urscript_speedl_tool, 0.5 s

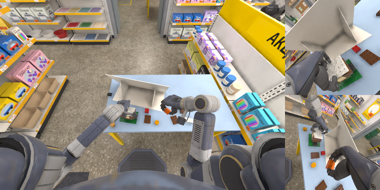R 143 538 255, 0 100 0, -70 0 71, 27, tips 15 27 124, 24 68 125, 6 69 125, -10 43 56, -22 42 51. L -104 650 304, 1 100 0, -19 0 -98, 30, tips 16 -16 108, 16 -78 108, 6 -45 63, -10 -43 56, -22 -42 51. Base. Head 0 56. Camera 1512, 0 83 56, 100 0 0

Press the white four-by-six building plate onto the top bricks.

speedl(in_tool([0.000, 0.000, 0.000, 0.00, 0.00, 0.00]), a=5) # right
rq_move(223) # right
set_thumb([0.000, 0.000, 0.000]) # right
set_index([0.000, 0.000, 0.000]) # right
set_middle([0.000, 0.000, 0.000]) # right
set_ring([0.000, 0.000, 0.000]) # right
set_little([0.000, 0.000, 0.000]) # right
speedl(in_tool([0.002, 0.002, 0.010, 0.00, 0.00, 0.00]), a=5) # left
rq_move(215) # left
set_thumb([0.000, 0.000, 0.000]) # left
set_index([0.000, 0.000, 0.000]) # left
set_middle([0.000, 0.000, 0.000]) # left
set_ring([0.000, 0.000, 0.000]) # left
set_little([0.000, 0.000, 0.000]) # left
set_base([0.000, 0.000, 0.000])
set_head([0.00, 0.00])
